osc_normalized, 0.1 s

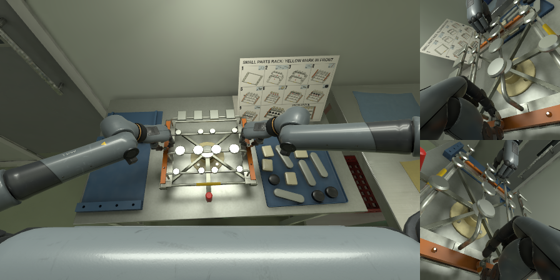R 475 -156 112, 11 -3 -99, 29 96 0, 7, tips 14 30 123, 25 62 125, 6 44 75, -13 40 67. L 463 178 111, 12 6 -99, -45 89 0, 7, tips 20 -29 124, 25 -62 125, 6 -44 71, -13 -40 63. Base. Head 0 60. Camera 117 -1 754, 50 0 -87, 0 -100 0

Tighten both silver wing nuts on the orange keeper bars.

[0.000, -0.002, 0.000, 0.000, 0.004, -0.092, 1.00, 0.008, 0.008, 0.002, 0.000, 0.000, 0.000, 0.000, 0.000, 0.000, 0.000, 0.000, 0.000, 0.000, 0.000, 0.000, 0.000, 0.004, -0.086, 1.00, -0.006, 0.002, 0.001, 0.000, 0.000, 0.000, 0.000, 0.000, -0.008, 0.000, 0.000, -0.008, 0.000, 0.000, 0.000, 0.000, 0.000]
